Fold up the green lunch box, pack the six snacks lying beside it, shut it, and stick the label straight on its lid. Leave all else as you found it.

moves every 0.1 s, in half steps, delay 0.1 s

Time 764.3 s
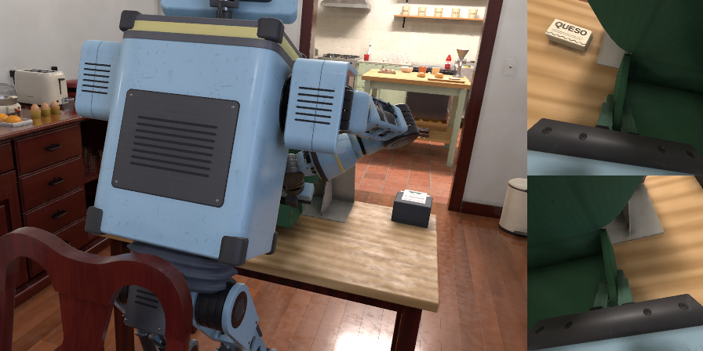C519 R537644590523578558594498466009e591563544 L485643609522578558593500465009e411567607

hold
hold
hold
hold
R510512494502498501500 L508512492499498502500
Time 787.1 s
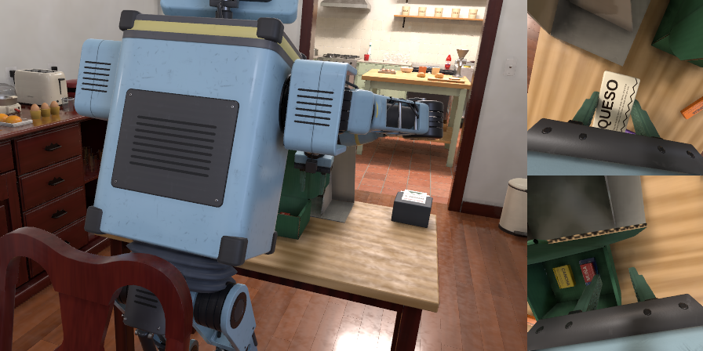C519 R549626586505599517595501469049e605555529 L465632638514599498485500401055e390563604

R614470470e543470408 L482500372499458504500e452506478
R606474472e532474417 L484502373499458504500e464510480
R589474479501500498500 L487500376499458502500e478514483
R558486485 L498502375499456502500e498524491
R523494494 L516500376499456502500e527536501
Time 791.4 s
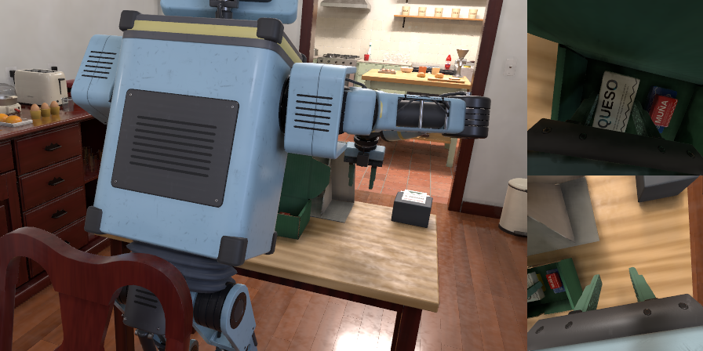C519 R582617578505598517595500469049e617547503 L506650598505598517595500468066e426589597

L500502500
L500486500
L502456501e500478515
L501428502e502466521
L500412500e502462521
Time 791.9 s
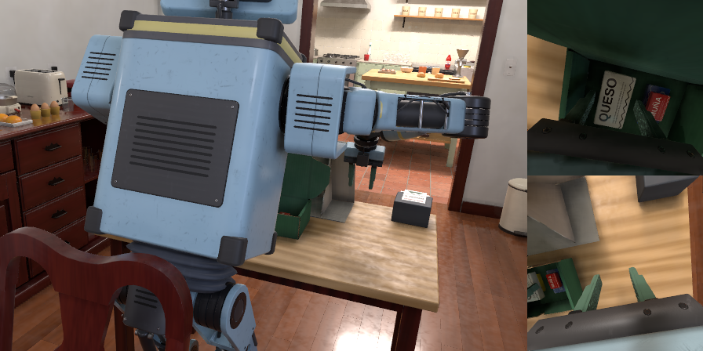C519 R582617578505598517595500469049e617547503 L506644598506598517595500468069e426587598

L500426500
L500464500
hold
hold
hold
R465500500501492502509 L472500511
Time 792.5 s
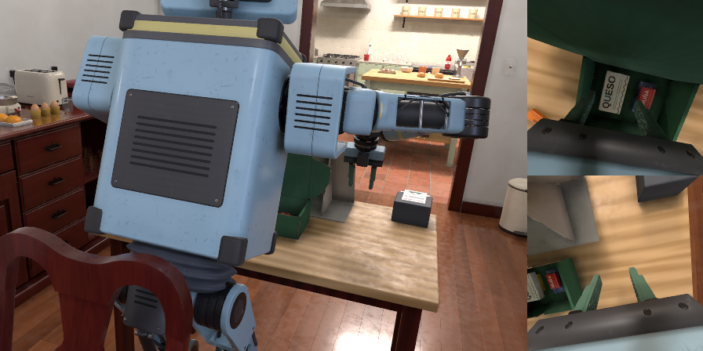C519 R582617578505598517595500469049e617547503 L506632598505598517595500468069e426581602

R427500502503484503500 L438500522
R397500504505480504500 L410500531500502500500
R381498504507476504500e481506559 L398500536e395484504
R373500502507472506500e475506568 L394500537500502500500e388476498
R375500502507472506500e469512574 L394500537500504500500e389474489
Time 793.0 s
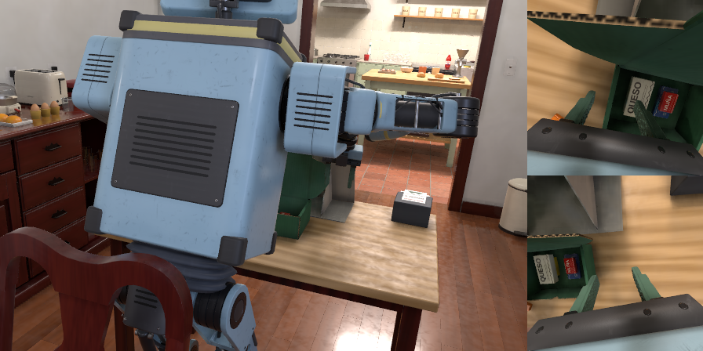C519 R560617579500598521599504483058e614549512 L488632604506598517595500468069e408580603

R375500502507474504500e461516578 L394500537
R375500502509474505500e452518580 L392500536499502502500
R372498503509474505500e444518582 L392500536
R375500502509474505500e435518582 L393500534498502499500
R375500502509474505500e428518579 L394500537500504500500
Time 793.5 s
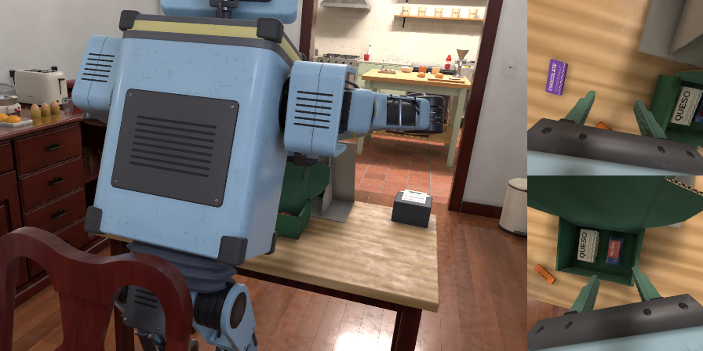C519 R525617579490596526599508509058e602553534 L458632614506598517594500465069e378571596

R375500502510474503500e421520575 L394502537
R374500504512474503500e411518571 L394504537500502500500
R374500504512474503500e407516563 L397512535
R375500502512476503500e403516558 L423532524500502500500
R375500502513476504500e399514548 L454542514
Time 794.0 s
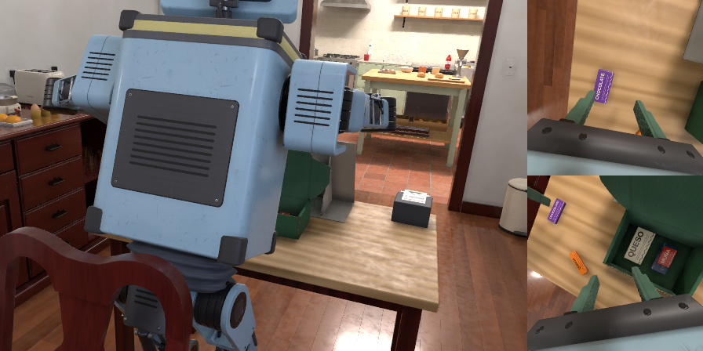C519 R490617579480593532593508535058e578558555 L429633624507598516593500463069e357561583

R377508503513476504500e397516540 L481530507
R381516504514474502500e398518529
R400550501514476502500e415534513 L500502500
R425580502514476502500
R462590502512480501500
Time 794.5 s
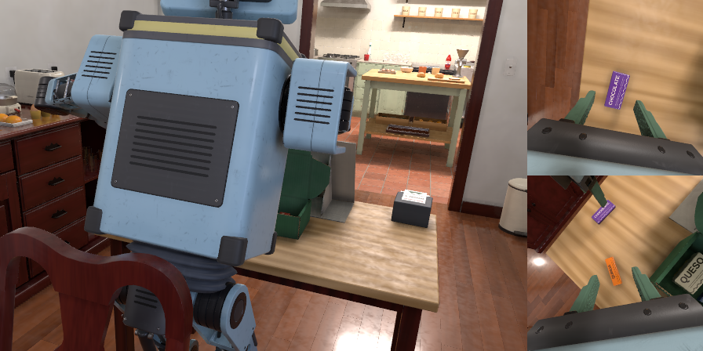C519 R457623579470588537583504556058e550564564 L423639626507598516592500462069e355561581

R490582499510484501500
R502550499506490502500
hold
R502502501500500500500
hold
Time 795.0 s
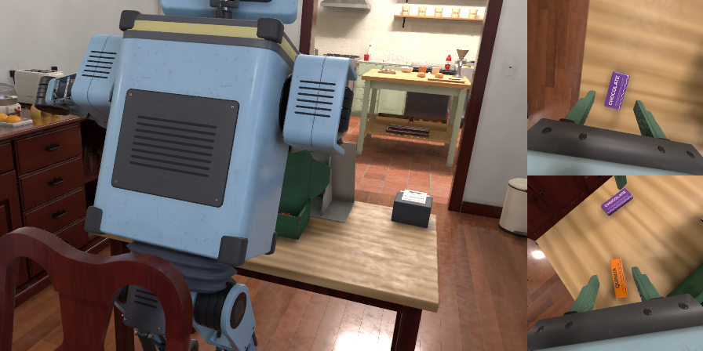C519 R452639579464585540575500566058e546573562 L423639626507598516592500462069e355561581

R500506500 L500504500
R497532503500502500500e488514497 L506532502500504500500
R493560504500504500500e482530491 L510560503500506500500
R493564502e483536487 L506564500
R498552499e489530487 L502552501
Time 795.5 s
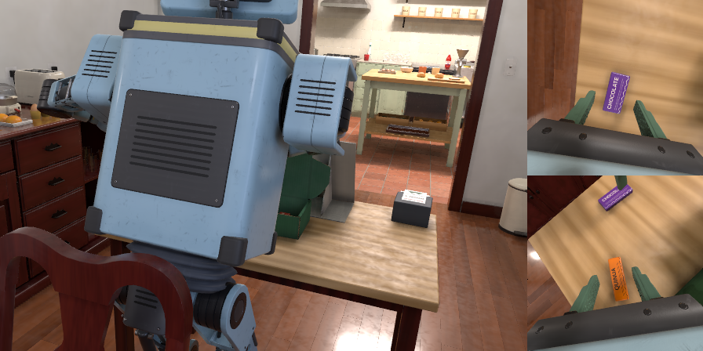C519 R451646580465585540576500565058e544577560 L424646626507598516592500460069e357564582

R501536498 L501538498
R502524499 L500524500
R500512500 L500512500
hold
hold
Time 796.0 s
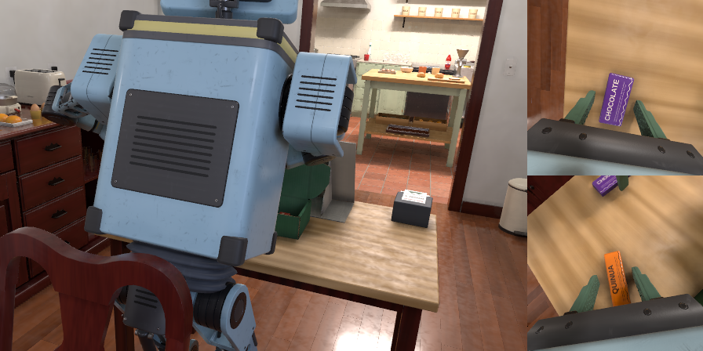C519 R451655580465585540576500565058e543582558 L425655626507598516591500460069e359568583

hold
R502500501500500500464 L500500500500500500464
hold
hold
hold
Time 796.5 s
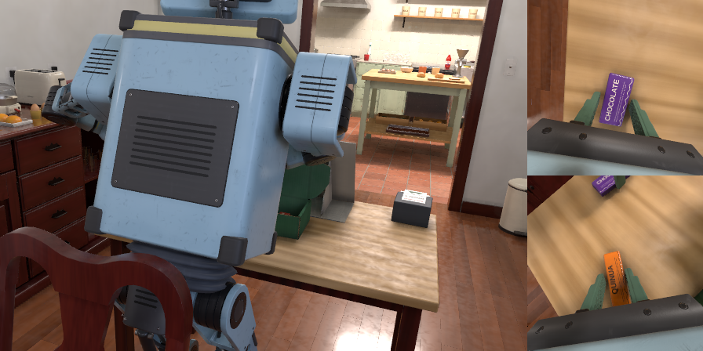C519 R451655580465585540576500565030e543582558 L425655626507598516592500460045e359568583

hold
hold
R500490500 L500490500
R500474500500500500504 L500474500
R500452500 L502452501
R500432500e505460518 L502432501
